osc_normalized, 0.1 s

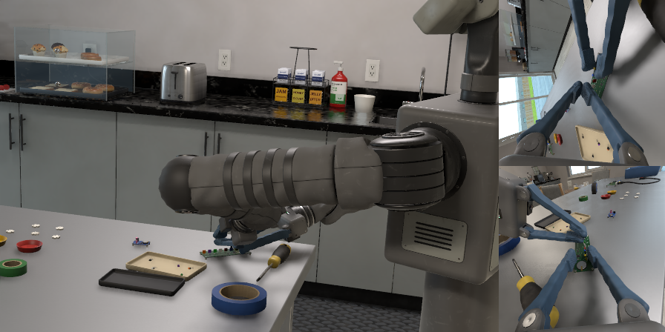R 595 -123 25, 47 82 -32, 87 -50 0, 24. L 623 -80 45, 72 -43 -55, -47 28 -84, 0. Camera -397 1286 615, 56 -80 -22, -81 -58 5

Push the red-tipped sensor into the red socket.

[0.000, 0.000, 0.000, 0.000, 0.000, 0.000, 0.61, -0.003, 0.002, -0.017, -0.030, -0.043, -0.006, 1.00]
